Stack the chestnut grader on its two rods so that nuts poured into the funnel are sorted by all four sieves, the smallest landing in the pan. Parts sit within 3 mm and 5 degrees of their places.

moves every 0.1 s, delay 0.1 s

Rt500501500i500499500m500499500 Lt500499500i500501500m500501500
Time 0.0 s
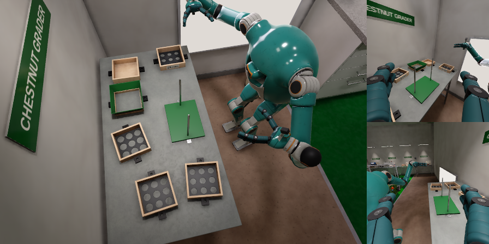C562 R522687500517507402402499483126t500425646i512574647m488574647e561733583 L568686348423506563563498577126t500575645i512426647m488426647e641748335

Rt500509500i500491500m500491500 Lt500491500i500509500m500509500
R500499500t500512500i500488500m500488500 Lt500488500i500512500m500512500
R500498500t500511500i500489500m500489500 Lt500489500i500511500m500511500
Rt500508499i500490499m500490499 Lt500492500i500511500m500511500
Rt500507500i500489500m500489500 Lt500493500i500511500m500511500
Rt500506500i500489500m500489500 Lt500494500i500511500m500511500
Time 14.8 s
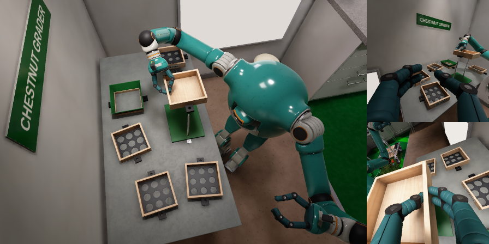C562 R483699395534564431407531482004t500490644i512508646m488514645e490704490 L578686270407506536536498593024t500521645i512481647m488481647e651748281

hold
hold
hold
hold
R500503501500501500500
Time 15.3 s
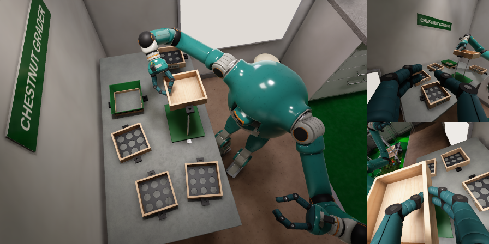C562 R483699395534564431407531482004t500490644i512508646m488514645e490704489 L579686269407506535535498594024t500521645i512481647m488481647e652748281

R500507502
R500509502500501501500
R500509501501501501500
R499509501
R500510501
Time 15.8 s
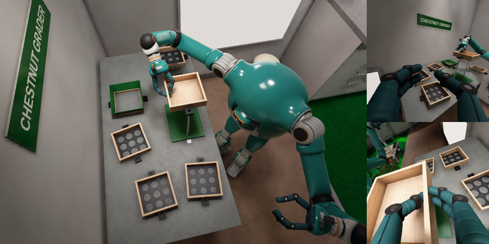C562 R483702395532565431406529484004t500490644i512508646m488514645e491708490 L579686269407506535535498594024t500521645i512481647m488481647e652748281

R500510500
R500509500
R500509500
R500509500
R500509500
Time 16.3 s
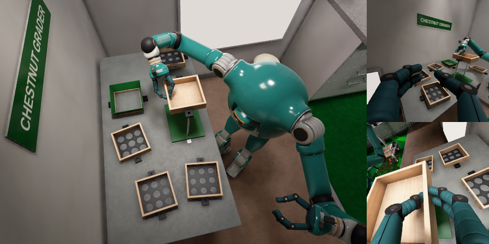C562 R483708395532565431406529484004t500490644i512508646m488514645e492711491 L579686269407506535535498594024t500521645i512481647m488481647e652748281

R500509500
hold
hold
R500500501
hold
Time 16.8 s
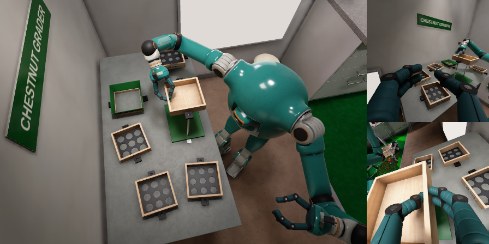C562 R483711395532565431406529484004t500490644i512508646m488514645e492714491 L579686269407506535535498594024t500521645i512481647m488481647e652748281

R500501500
R501508500
R501517500
R500528501
R500535501
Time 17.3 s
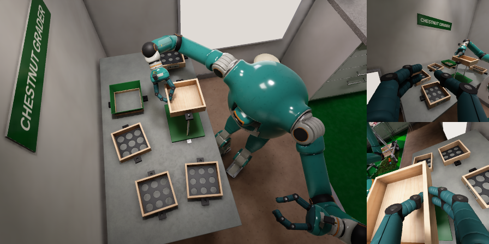C562 R483715395532565431406529484004t500490644i512508646m488514645e493716492 L579686269407506535535498594024t500521645i512481647m488481647e652748281

R500539500e511519507
R500540500e512517508
R500542500
R500542500
R500541500
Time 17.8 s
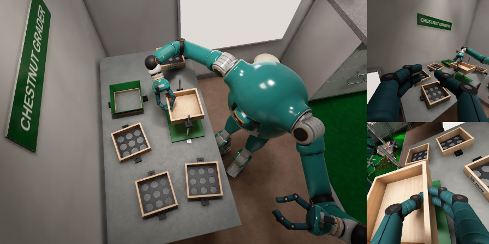C562 R483736395532565431406529484004t500490644i512508646m488514645e499727495 L579686269407506535535498594024t500521645i512481647m488481647e652748281

R500540500
R500540501
R500537501
R500529500
R500521500
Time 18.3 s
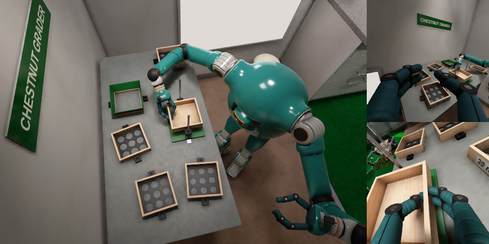C562 R483758395532565431406529484004t500490644i512508646m488514645e505738496 L579686269407506535535498594024t500521645i512481647m488481647e652748281

R500514500
R501510500t500520489i500483492m500482492
R500506500t500507497i500494498m500494498
R500502500t500499500i500501500m500501500
Rt500498500i500502500m500502500
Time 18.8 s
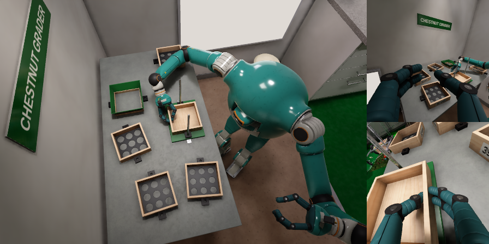C562 R483766395532564431406529484004t500490644i512508646m488514645e507741495 L579686269407506535535498594024t500521645i512481647m488481647e652748281

Rt500498500i500503500m500503500
Rt500497500i500504500m500504500
Rt500492500i500510500m500507500
R500500500i500508501m500505501
Rt500495501m500502501
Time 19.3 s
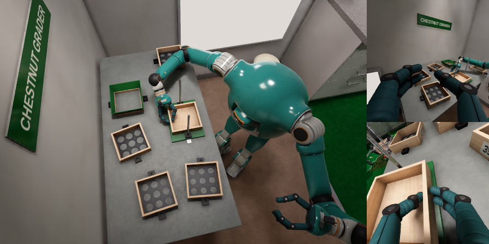C562 R483766395532565431406530484015t500485645i512514646m488519645e507741495 L579686269407506535535498594024t500521645i512481647m488481647e652748281

Rm500499501
Ri500501500m500498501
R500498501
R500490503
R499480506t500499500
R497472509500501500500
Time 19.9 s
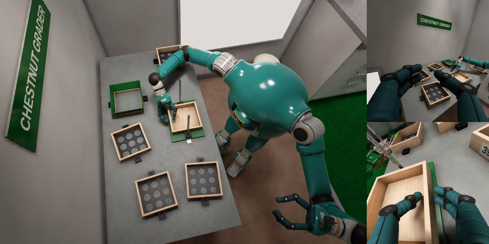C562 R483764396532565431406530484023t500479646i512520647m488520647e507740496 L579686269407506535535498594024t500521645i512481647m488481647e652748281

R496470511500503500500
R493479513500508499500
R490489514500514499500
R488494515500517498500
R487495515500517498500
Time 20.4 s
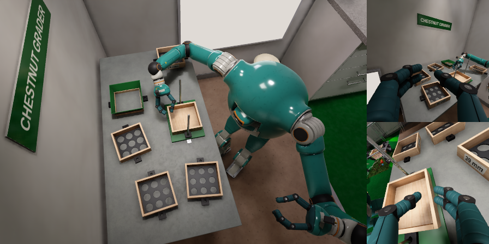C562 R479752402524565427405530496024t500479646i512520647m488520647e510736501 L579686269407506535535498594024t500521645i512481647m488481647e652748281

R487495515500517498500
R487495515501518498500
R487496515501518499500
R488496515500517499500
R488495515500517498500
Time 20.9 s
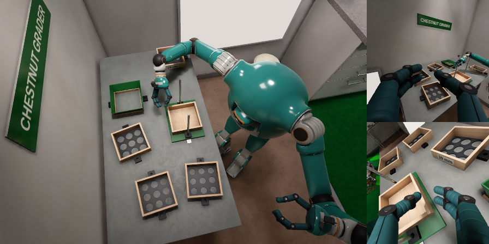C562 R472749410501565424410533528024t500479646i512520647m488520647e520736507 L579686269407506535535498594024t500521645i512481647m488481647e652748281

R488495514501518498500
R487495514501518499500
R487495514500517499500
R488496514500517498500
R489496513500515498500
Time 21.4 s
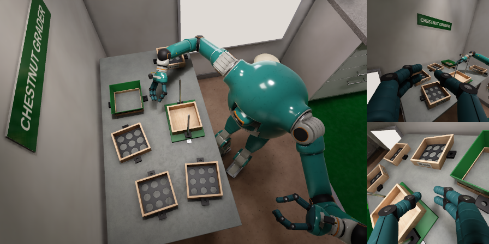C562 R464747419478565428425536555024t500479646i512520647m488520647e527734511 L579686269407506535535498594024t500521645i512481647m488481647e652748281

R491497510500512499500
R494498506501508500500
R497499503501504500500
hold
hold
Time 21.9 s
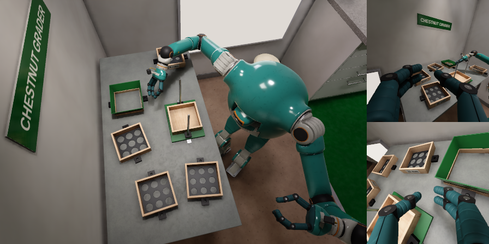C562 R460745423466566433438537569024t500479646i512520647m488520647e529733512 L579686269407506535535498594024t500521645i512481647m488481647e652748281

B500499499
B499497495
B497492486
B496485475
B494480465
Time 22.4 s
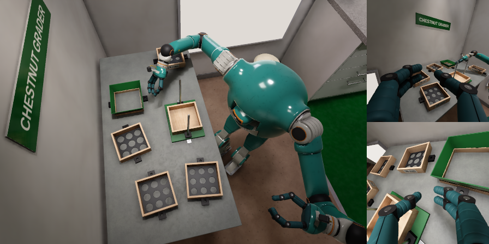C562 R460745430464566435440537571024t500479646i512520647m488520647e531733515 L574686272408506538538498592024t500521645i512481647m488481647e649748281

B493475457
B491471450
B490468445
B489466441
B489466439
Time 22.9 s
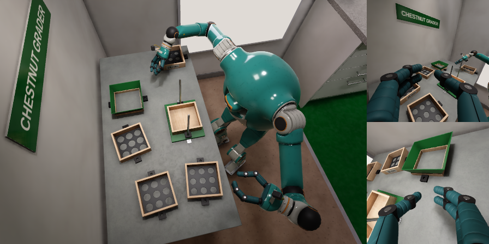C562 R461745471452566442453537581024t500479646i512520647m488520647e545733539 L544686295416506554554498584024t500521645i512481647m488481647e622748289

B489466440
B489467442
B490469446
B491472452
B493476458
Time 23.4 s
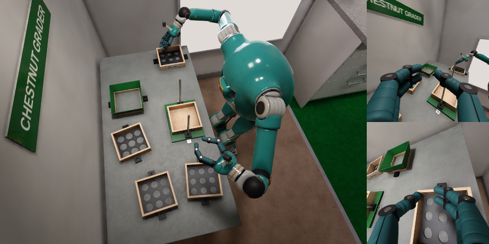C562 R472745519441566454472537589024t500479646i512520647m488520647e569733568 L515686329430506571571498570024t500521645i512481647m488481647e589748307

B494481466
B496487476
B498493487
hold
hold
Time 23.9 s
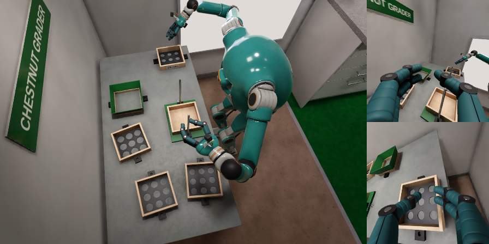C562 R480745538437566460481537591024t500479646i512520647m488520647e584733580 L505686345437506578578498563024t500521645i512481647m488481647e574748318

hold
hold
hold
R501512501
R502524502
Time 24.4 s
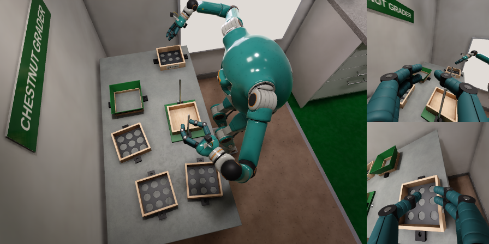C562 R480746538437566460481537591024t500479646i512520647m488520647e584733579 L505686345437506578578498563024t500521645i512481647m488481647e574748318

R502527503500501500500
R502522502
R501513501
hold
hold
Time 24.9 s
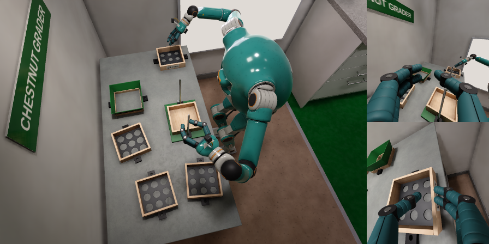C562 R481757539437566460481537591024t500479646i512520647m488520647e588738577 L505686345437506578578498563024t500521645i512481647m488481647e574748318

hold
R498507500
R496515500
R494519499
R494520498
R495518499
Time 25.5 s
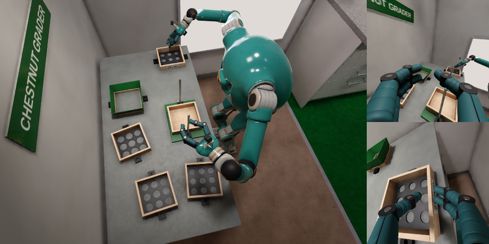C562 R479762539437566460481537591024t500479646i512520647m488520647e587740576 L505686345437506578578498563024t500521645i512481647m488481647e574748318

R497514499t500505500i500496500m500495500
R498509499t500506500i500495500m500494500
R498504500i500495500m500494500
Rt500506500i500495500m500494500
R500500500t500506500i500495500m500499500
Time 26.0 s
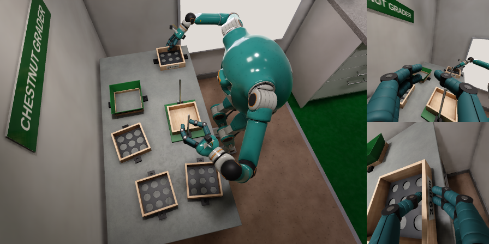C562 R477768538437566460482537591014t500484646i512516647m488515647e587743575 L505686345437506578578498563024t500521645i512481647m488481647e574748318

Rt500501500i500495500
Ri500495500
R500501500i500495500m500499499
Ri500495500
Rt500507497i500496498m500495498
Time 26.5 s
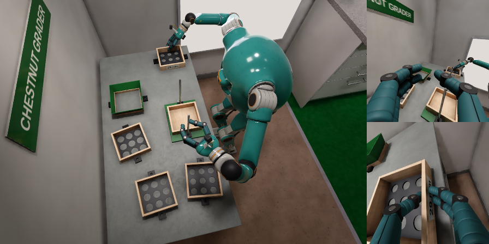C562 R477768538437566460481537591010t500485646i512509647m488515647e587743575 L505686345437506578578498563024t500521645i512481647m488481647e574748318

Rt500518491i500489494m500486494
Rt500528484i500481489m500478490
Rt500530482i500478487m500476488
Rt500529483i500479489m500476489
R500498500
R500490500
R500480500
R500473500
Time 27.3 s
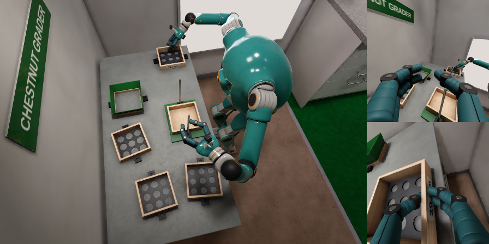C562 R477767538437567461482536591004t500488645i512506646m488513646e586742575 L505686345437506578578498563024t500521645i512481647m488481647e574748318

R501470500
R501474500
R500482500
R500490500
hold
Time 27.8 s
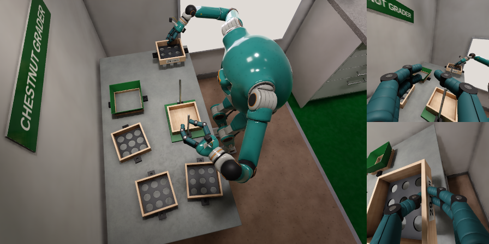C562 R477754538437567461482536591004t500488645i512506646m488513646e584736578 L505686345437506578578498563024t500521645i512481647m488481647e574748318

hold
hold
R496495493499497500500
R492489485499493500500
R488483477499490500500
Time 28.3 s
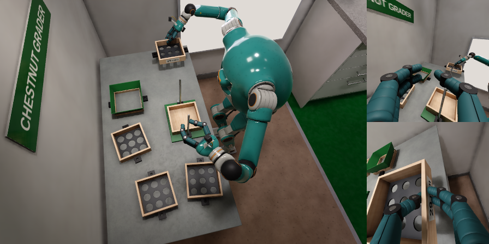C562 R476752536438566459478536591004t500488645i512506646m488513646e583736579 L505686345437506578578498563024t500521645i512481647m488481647e574748318

R485479471499487500500
R483476466500485500500
R482475462500485500500
R482475461499485500500
R483474461499484500500
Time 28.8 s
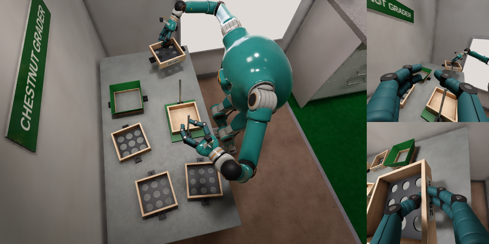C562 R468740518451567445456536582004t500488645i512506646m488513646e562727582 L505686345437506578578498563024t500521645i512481647m488481647e574748318

R483474461499484500500
R484475460499485500500
R486479466499487500500
R489482472499489500500e474467491
R490484475499490500500e477466490
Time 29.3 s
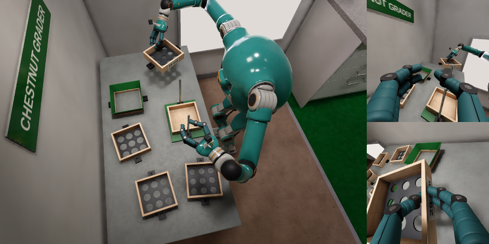C562 R459728498468567433435535567004t500488645i512506646m488513646e538710579 L505686345437506577578498563024t500521645i512481647m488481647e574748318

R491485477499491500500e476478488
R491485478499492500500e474501487 Le501499500
R492487477499492500500e468520483
R492486476499492499500
R490482470499489499500
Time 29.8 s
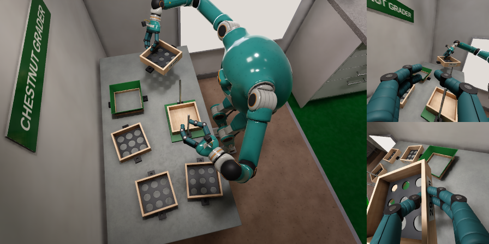C562 R455721485479567429424535555004t500488645i512506646m488513646e524704572 L505686345437506578578498563024t500521645i512481647m488481647e574748318

R488477462499486500500
R487476456499485500500
R488474454500485500500
R491474453500484499500
R494476453499484500500
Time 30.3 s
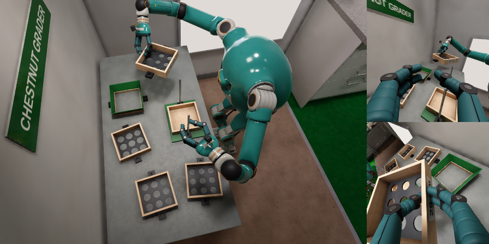C562 R448709463499567426412535533004t500488645i512506646m488513646e500709551 L505686345437506577578498563024t500521645i512481647m488481647e574748317

R499479452499485500500
R505482451500486500500
R512485451500488500500
R518489454500489499500
R524493457500490499500
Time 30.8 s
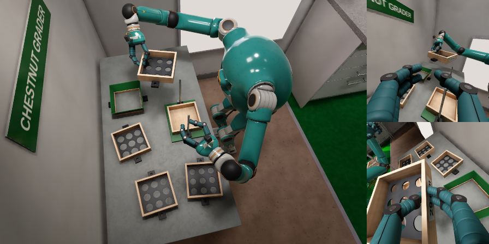C562 R451699436519568429407535508004t500488645i512506646m488513646e485702523 L505686345437506578578498563024t500521645i512481647m488481647e574748318

R528497459500492499500
R530499459499493500500
R530499460499493500500
R531499461500493499500
R531499462500493499500
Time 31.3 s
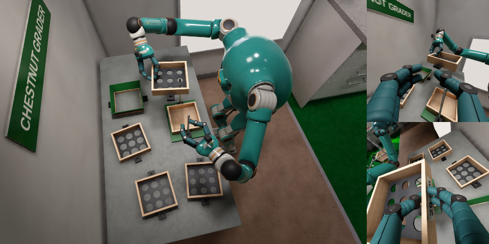C562 R467698413530568433406534494004t500488645i512506646m488513646e483701507 L505686345437506578578498563024t500521645i512481647m488481647e574748318

R529500464500493499500
R526499468500494499500
R519500476500496499500
R514499483500497499500
R507499491500498499500
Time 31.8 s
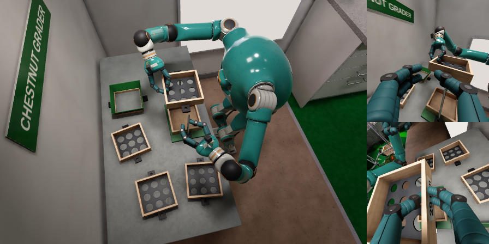C562 R480699396537568437408535484004t500488645i512506646m488513646e483700492 L505686345437506578578498563024t500521645i512481647m488481647e574748318

hold
hold
R501503501
R502506501500499498500
R502508501
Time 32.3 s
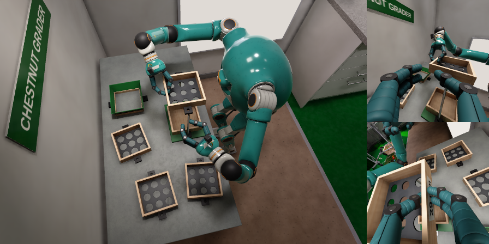C562 R482700395538568437408535482004t500488645i512506646m488513646e483700490 L505686345437506578578498563024t500521645i512481647m488481647e574748318

R501509500
R500509500501500499500
R501509500
R501509500
R500509501
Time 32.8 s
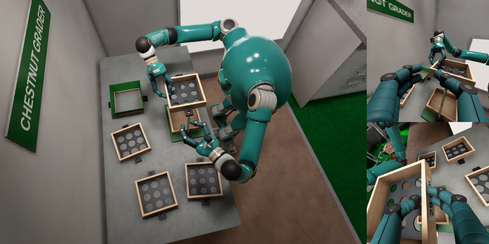C562 R482705395539568438408536482004t500488645i512506646m488513646e483703491 L505686345437506578578498563024t500521645i512481647m488481647e574748318

R500508501
R500509500
R500509500
R500508500
R500505500
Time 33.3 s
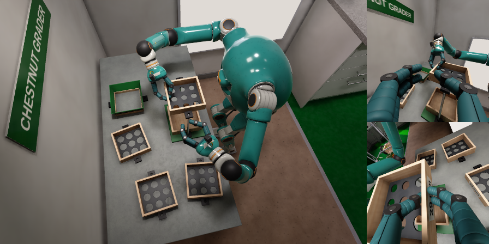C562 R482710395539568438408536482004t500488645i512506646m488513646e483707492 L505686345437506578578498563024t500521645i512481647m488481647e574748318

hold
hold
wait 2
R500508501t500528484i500479488m500476488
R501518501
R500528501
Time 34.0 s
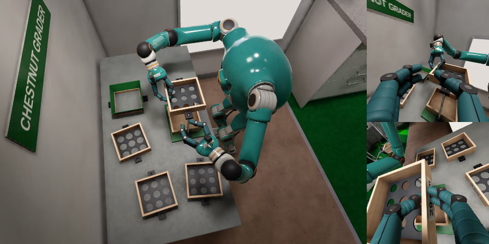C562 R482712395539568438408536482004t500488645i512506646m488513646e483709493 L505686345437506578578498563024t500521645i512481647m488481647e574748318

R500533500
R500539500
R501540500
R500540500
R500539500
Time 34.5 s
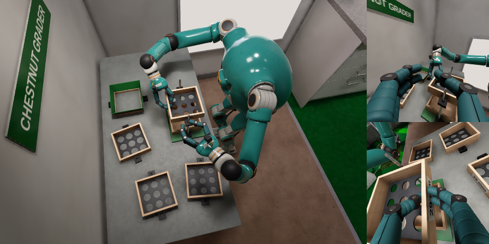C562 R482731395539568438408536482004t500488645i512506646m488513646e484720496 L505686345437506578578498563024t500521645i512481647m488481647e574748318

R500538500
R501535501
R500527501
R500518500
R500512500
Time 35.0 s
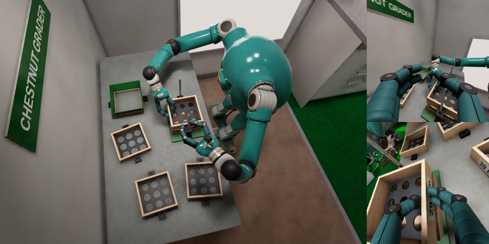C562 R482751395539568438409536482004t500488645i512506646m488513646e487731498 L505686345437506578578498563024t500521645i512481647m488481647e574748318

R500510500t500522489i500484492m500481492
R500506500500500500500t500508497i500494498m500493498
R500502500t500499500i500501500m500501500
Rt500498500i500502500m500502500
Rt500497500i500503500m500503500
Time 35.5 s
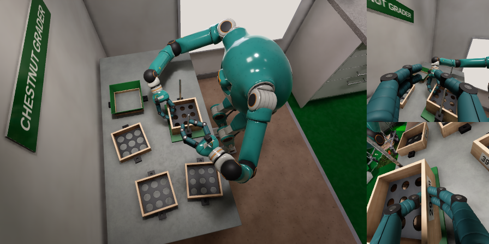C562 R482755395539568437408535482006t500487645i512507646m488513647e488733498 L505686345437506578578498563024t500521645i512481647m488481647e574748318

Rt500497500i500504500m500504500
Rt500493500i500512500m500507500
Rt500495500i500510500m500505500
Rm500502500
Ri500503501
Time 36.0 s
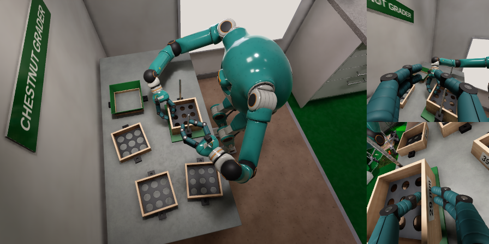C562 R482755395539568437408536482021t500480645i512517646m488520646e488733498 L505686345437506578578498563024t500521645i512481647m488481647e574748318

hold
R500498501
R500488504
R499477506
R498468505500500502500
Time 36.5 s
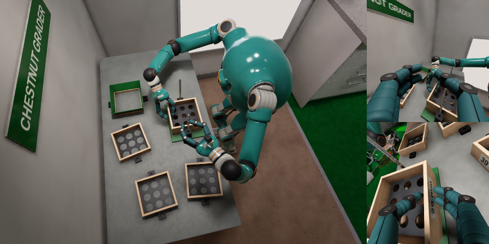C562 R482752396539568437408536482024t500479645i512520647m488520646e488732499 L505686345437506578578498563024t500521645i512481647m488481647e574748318

R497464501499500504500
R496462489498501509500
R497464477498503515500
R499465471497503518500
R502464470497503519500
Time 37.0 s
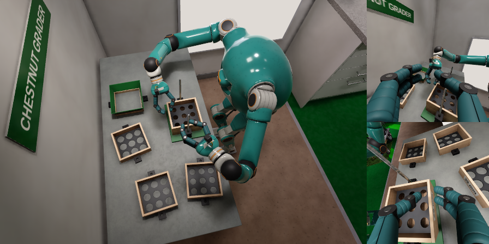C562 R480732390525572435403519484024t500479645i512520647m488520646e484720496 L505686345437506578578498563024t500521645i512481647m488481647e574748318

R510464472497503519500
R518464475497503519500
R528464477496503519500
R535465479496503518500
R538468481497503517500
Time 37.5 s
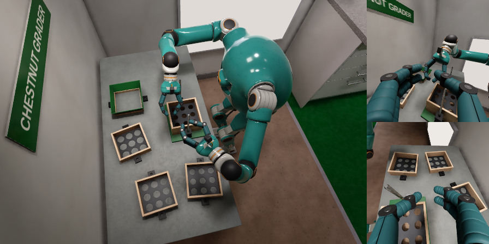C562 R489713376496571430402483489024t500479645i512520647m488520646e484704486 L505686345437506578578498563024t500521645i512481647m488481647e574748318

R537471483498503516500
R529478488498502512500
R520484492498501508500
R510492496499500504500
hold
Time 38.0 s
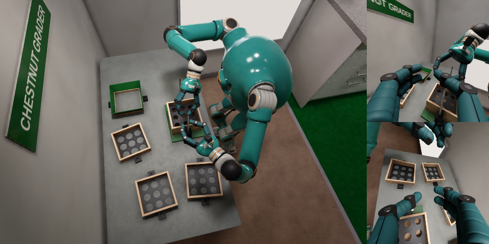C562 R504701369477566428408461493024t500479645i512520647m488520646e488689475 L505686345437506578578498563024t500521645i512481647m488481647e574748318

R500500500500500500500
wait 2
B499503500
B497507500
B494512500
B491517500
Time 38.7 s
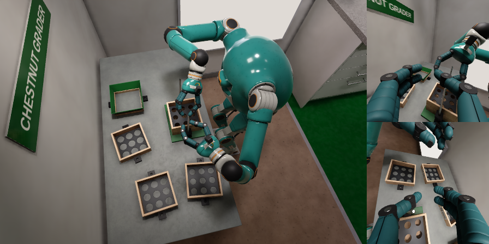C562 R506700367477565428408461493024t500479645i512520647m488520646e489689473 L506686343437506578578498563024t500521645i512481647m488481647e575748316

B489521499
B488525499
B486528499
B484531499
B483534499
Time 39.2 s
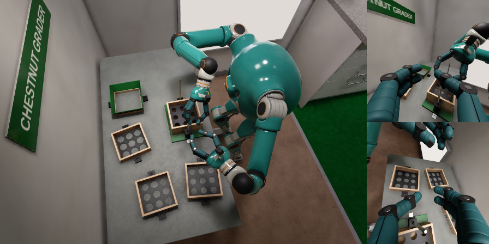C562 R514700356477565428408461494024t500479645i512520647m488520646e497689463 L515686332437506578578498563024t500521645i512481647m488481647e583748306

B482535499
B482536499
B482537499
B482537499
B482536499
